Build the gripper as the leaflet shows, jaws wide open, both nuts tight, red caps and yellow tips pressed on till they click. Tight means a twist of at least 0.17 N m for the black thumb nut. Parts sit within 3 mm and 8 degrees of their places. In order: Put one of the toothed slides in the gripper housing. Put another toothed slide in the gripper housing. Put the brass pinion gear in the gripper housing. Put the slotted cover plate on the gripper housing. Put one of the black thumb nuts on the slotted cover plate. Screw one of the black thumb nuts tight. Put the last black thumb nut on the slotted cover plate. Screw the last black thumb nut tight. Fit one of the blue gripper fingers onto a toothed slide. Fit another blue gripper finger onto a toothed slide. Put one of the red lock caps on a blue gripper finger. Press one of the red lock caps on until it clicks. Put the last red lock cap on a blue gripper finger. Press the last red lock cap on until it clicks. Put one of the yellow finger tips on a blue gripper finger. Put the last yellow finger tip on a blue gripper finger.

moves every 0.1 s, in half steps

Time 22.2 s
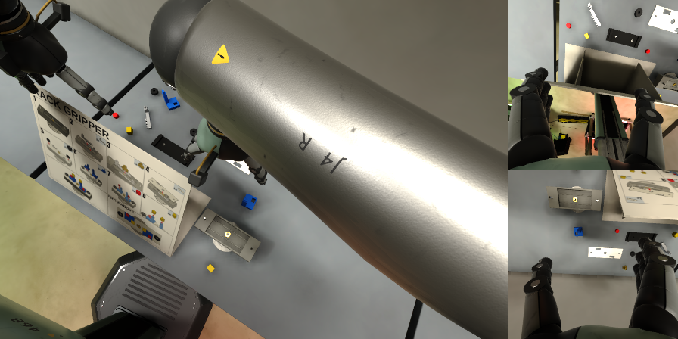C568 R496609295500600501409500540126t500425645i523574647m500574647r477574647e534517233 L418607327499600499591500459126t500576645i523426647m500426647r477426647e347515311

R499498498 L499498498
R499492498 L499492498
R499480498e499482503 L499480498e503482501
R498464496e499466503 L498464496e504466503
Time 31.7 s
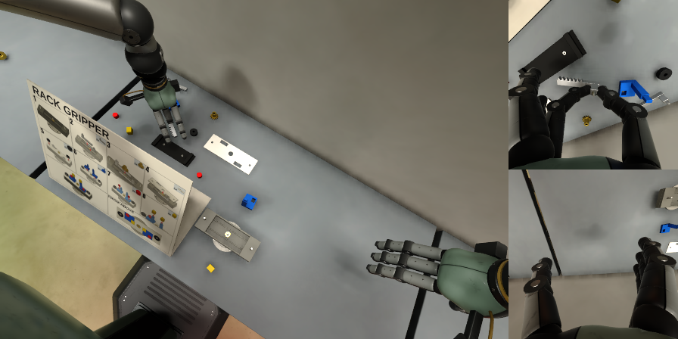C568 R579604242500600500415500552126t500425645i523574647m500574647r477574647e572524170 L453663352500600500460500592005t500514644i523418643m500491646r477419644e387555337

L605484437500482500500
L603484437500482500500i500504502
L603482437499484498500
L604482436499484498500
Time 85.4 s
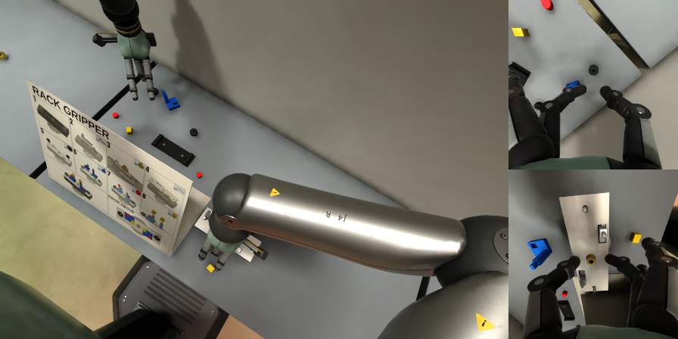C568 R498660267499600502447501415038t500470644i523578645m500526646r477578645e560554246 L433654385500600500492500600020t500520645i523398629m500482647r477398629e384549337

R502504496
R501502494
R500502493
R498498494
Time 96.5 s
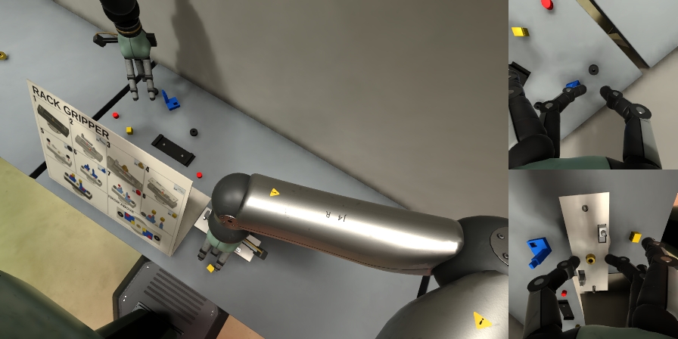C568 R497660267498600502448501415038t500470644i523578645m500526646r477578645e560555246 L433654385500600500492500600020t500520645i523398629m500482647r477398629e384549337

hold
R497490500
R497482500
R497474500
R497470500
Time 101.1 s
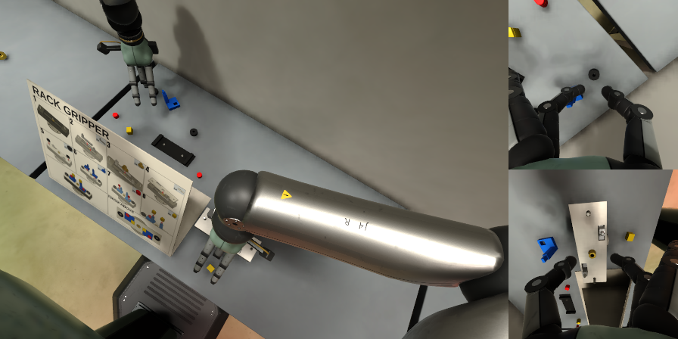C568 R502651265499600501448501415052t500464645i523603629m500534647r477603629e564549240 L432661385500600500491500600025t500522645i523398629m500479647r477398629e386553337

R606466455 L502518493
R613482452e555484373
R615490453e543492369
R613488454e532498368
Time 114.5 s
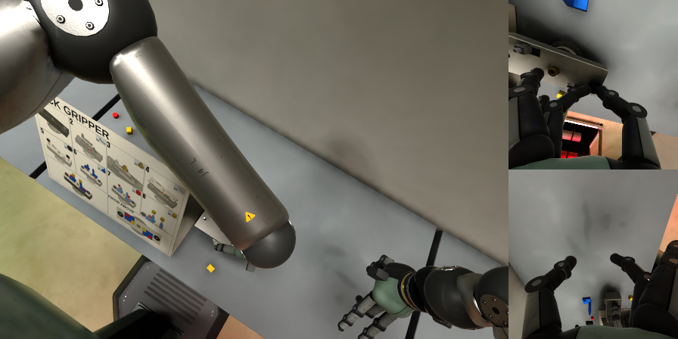C568 R576641238500600500447500415052t500465645i523603629m500534647r477603629e578550169 L512656257500600500592500462006t500513644i523422644m500489646r477421644e465540297

L501498502501614502500e503506498
L501498502502614499500e503508498
L501498502502614499500e504504495
L501498502502616499500e502506499
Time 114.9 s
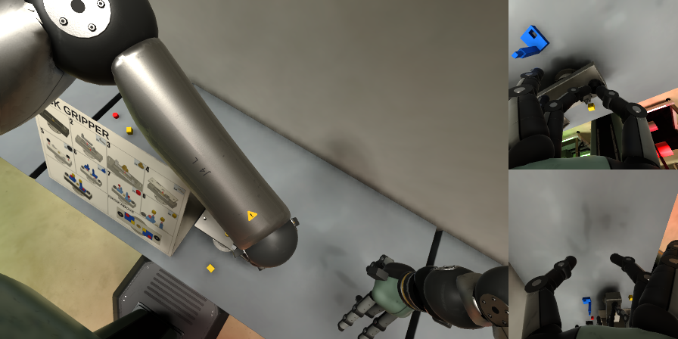C568 R576641238500600500447500415052t500465645i523603629m500534647r477603629e578550169 L512656257499600500530500405006t500513644i523422644m500489646r477421644e465541297

L502498499500614500500e501510502
L502498499500610500500
L502498499500594500500
L500498497502572499500
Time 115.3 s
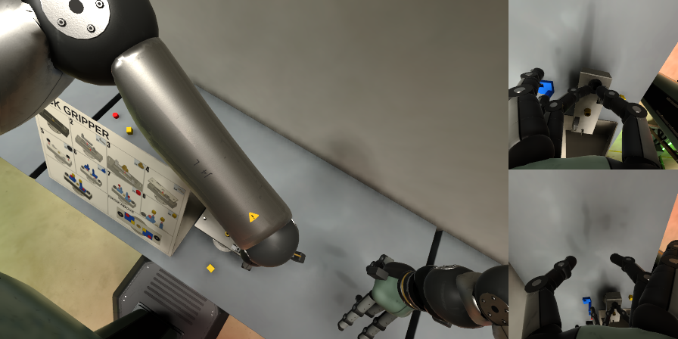C568 R576641238500600500447500415052t500465645i523603629m500534647r477603629e578550169 L513656257499600499460499409006t500514644i523422644m500490646r477421644e465539295

L499498498502538499500
L499498498500512500500
hold
hold
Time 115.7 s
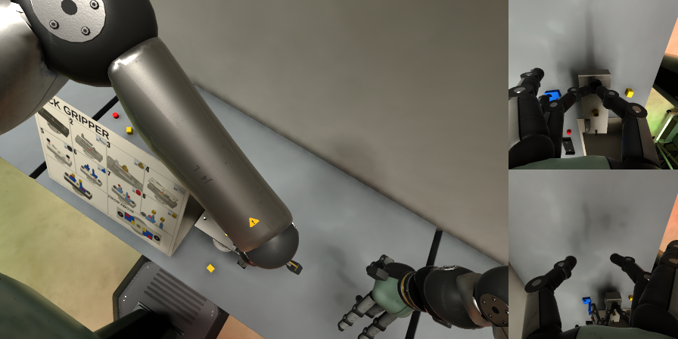C568 R576641238500600500447500415052t500465645i523603629m500534647r477603629e578550169 L513656257499600500438499421006t500514644i523422644m500489646r477421644e466537294

L497494500i500500501r500501501
L497490500500494497500t500494497i500494498m500510495r500495498
L497488500500474497500t500501499i500484491m500500499r500487493
L497490500500446500500t500506501i500483490m500491502r500480488
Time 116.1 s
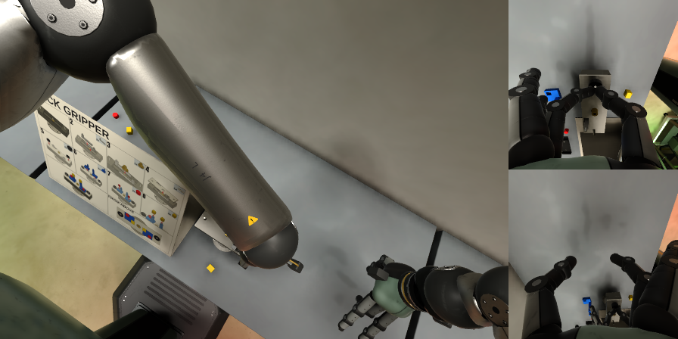C568 R576641238500600500447500415052t500465645i523603629m500534647r477603629e578550169 L513655257500600500441500419000t500512643i523418643m500495643r477419643e465537295

L494498499500418500500i500487491m500487504
L493500500500396500500i500489491m500491502r500488491
L493500500500388500500i500493494
L494500499500386500500
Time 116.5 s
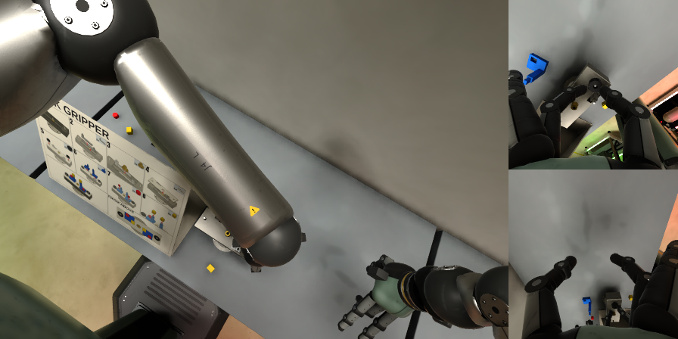C568 R576641238500600500447500415052t500465645i523603629m500534647r477603629e578550169 L513654258499600500503500400018t500519645i523400632m500483647r477400631e464544299

L494498499499384498500t500501500
L494498499499386498500
L493500498500388500500
L495500496500388500500
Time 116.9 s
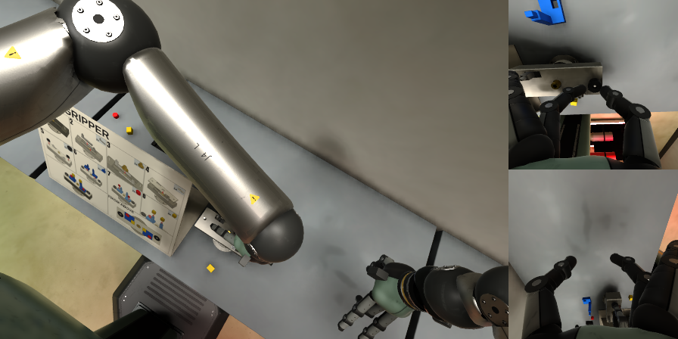C568 R576641238500600500447500415052t500465645i523603629m500534647r477603629e578550169 L512654257500600499584500446020t500520645i523398629m500482647r477398630e462552303

Re500498503 L495498496500384500500e502514499
L495498496500386500500e502502496
L496498495502386499500e505496494
L496498495500386500500e505494494
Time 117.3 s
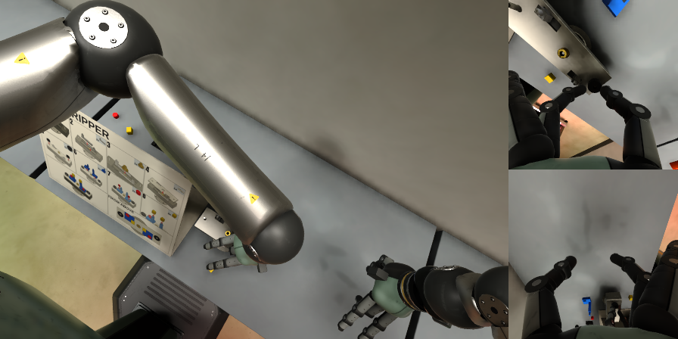C568 R576641238500600500447500415052t500465645i523603629m500534647r477603629e578549168 L512654257500600500595500530020t500520645i523398629m500482647r477398630e462554303

Re502502503 L499498496499386498500e501502494
Re501510502 L498500497499384498500e502504496
L499500498500386500500e503506498
Re500498503 L500498497500386500500e506496495
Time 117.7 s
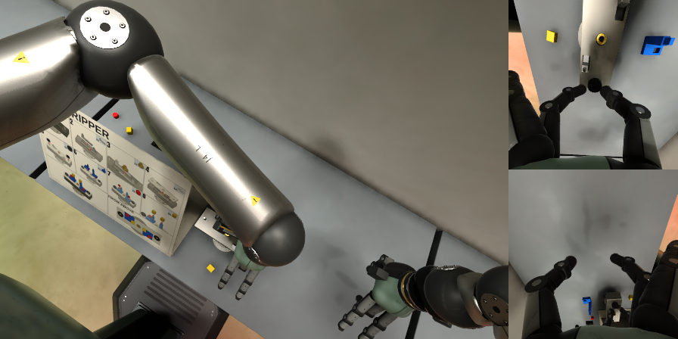C568 R576641238500600500447500415052t500465645i523603629m500534647r477603629e578550169 L512654256500600500549500587020t500520645i523398629m500482647r477398630e462554303

L500498497500386500500e505502496
Re501498504 L500496500499386498500e502498496
L499500498499386498500e500508500
Re500498503 L500498500500386500500e505500496
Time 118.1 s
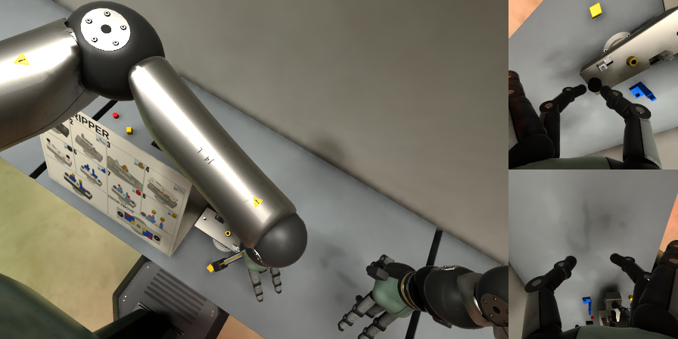C568 R576641238500600500447500415052t500465645i523603629m500534647r477603629e578550168 L513654256500600500456500590020t500520645i523398629m500482647r477398630e463555303

L498498501500386500500e502502496
Re500494503 L500498503499386498500e502496499
L498502501499386498500e500506503
L498502501500390500500e503502498
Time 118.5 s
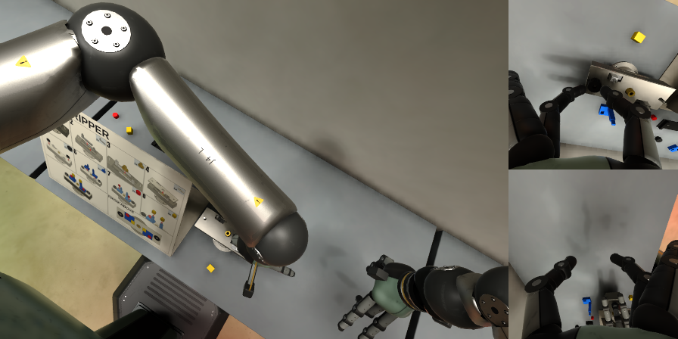C568 R576641238500600500447500415052t500465645i523603629m500534647r477603629e578549169 L513654256500600500403500524020t500520645i523398629m500482647r477398630e463555303

L498504501500406500500
L498506501502430499500
L497506500499462498500
hold
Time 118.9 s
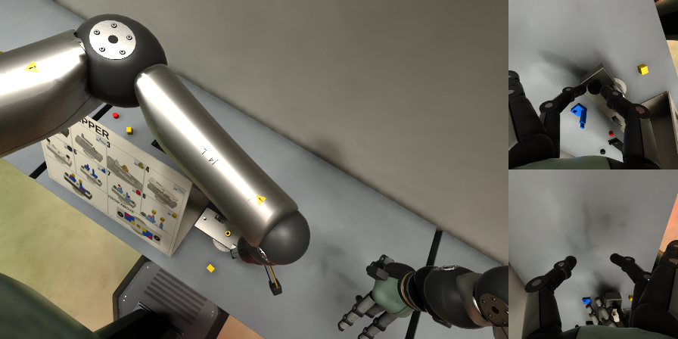C568 R576641238500600500447500415052t500465645i523603629m500534647r477603629e578549169 L513656257500600500404499472020t500520645i523398629m500482647r477398630e463558303

hold
hold
Lm500502500
L497498500502502499500m500505500
L497498500500504500500
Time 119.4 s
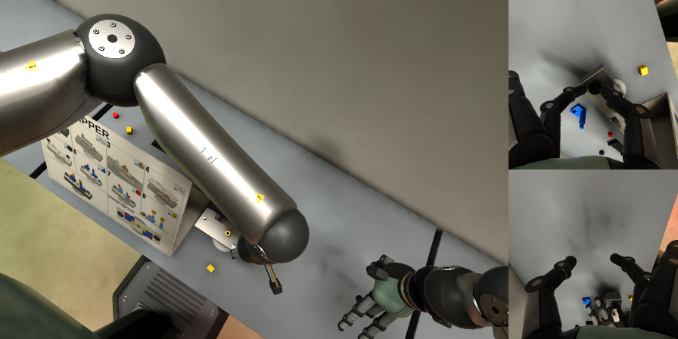C568 R576641238500600500447500415052t500465645i523603629m500534647r477603629e578549169 L513656257500600499404500472019t500520645i523398629m500483647r477398630e462558303

L497500500500508500500m500505500
L497500500500514500500m500505500e504490495
L496498498500522500500t500499500m500501500
L496498498500538500500t500494498i500501501m500507497r500501500
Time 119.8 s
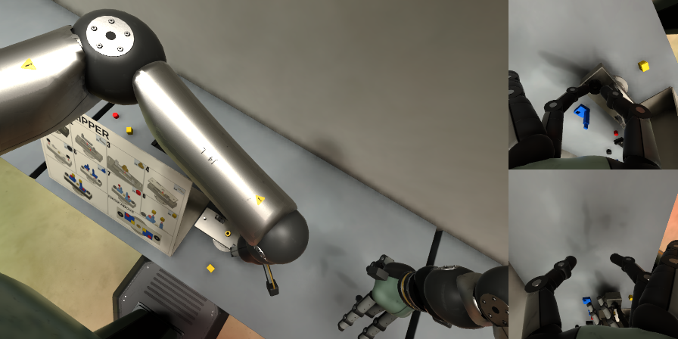C568 R576641238500600500447500415052t500465645i523603629m500534647r477603629e578549169 L513656257500600499402499482015t500520645i523398629m500487647r477398630e463556303

L496500498500556500500i500505504m500508496r500502502
L494500499502582499500t500494498i500506505m500508497r500503503
L493500498500602500500t500495499i500506505m500508497r500503502e508466484
L495500496501608502500t500496499i500506505m500509497r500503503
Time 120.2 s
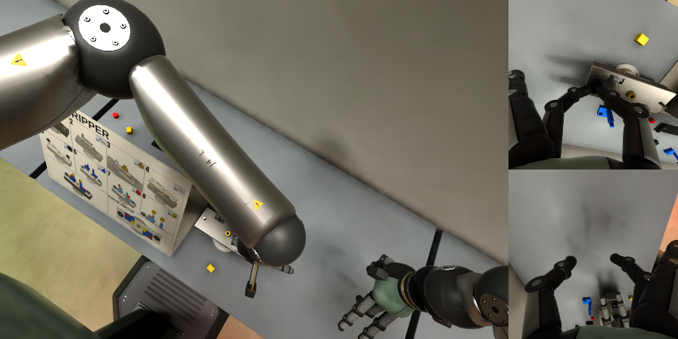C568 R576641238500600500447500415052t500465645i523603629m500534647r477603629e578549169 L513656256500600499408500540007t500515643i523403634m500490645r477402633e464551301

L493500498501610502500t500496499i500506505m500510496r500504503
L492500499500610500500t500495498m500511495r500506504e505480489
L492500499500612500500t500494498i500502501m500513495r500506504e502486493
L491500502501610502500t500493497m500514494r500506504e502502499
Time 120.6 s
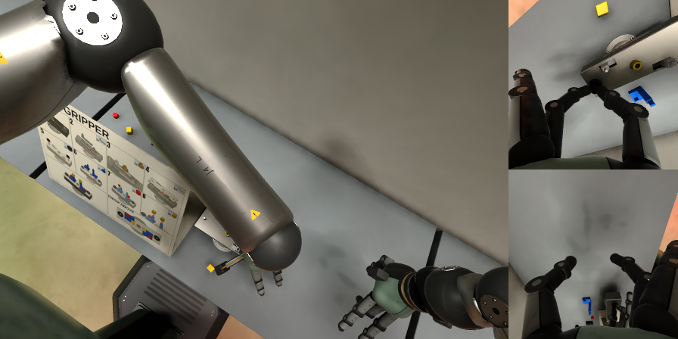C568 R576641238500600500447500415052t500465645i523603629m500534647r477603629e578549169 L513656256500600499468500595007t500515644i523408638m500490646r477408638e465545299

L491500502501612502500t500492497m500515493r500507504e502502499
L492500503501610502500t500491496i500499499m500516492r500507504e500498500
L494500505502610499500i500498499r500506504e500504500
L494500505502610499500r500506503e500502500
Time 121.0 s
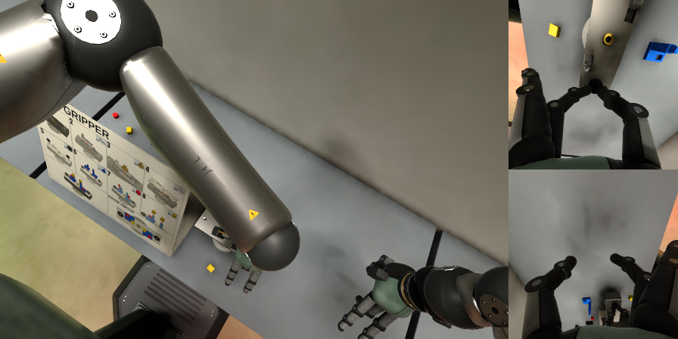C568 R576641238500600500447500415052t500465645i523603629m500534647r477603629e578549169 L512656256500600499549501587006t500515644i523413642m500490646r477416642e464545299

L496500505501612502500i500498498e502496496
L496500505501610502500r500502501e504494492
L498500507502608499500r500503501e500500500
L499500506502612499500e502504499
